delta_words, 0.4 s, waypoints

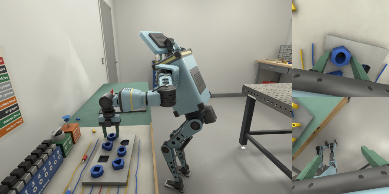R 177 196 1701, 0 100 0, 49 0 87, 110. L -211 488 768, 0 100 0, 100 0 -4, 58. Base. Camera 528, -1 33 94, 100 4 0

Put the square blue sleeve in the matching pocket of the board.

R right 0 L right 1 up 42 away 34 ccw 2 B500500500
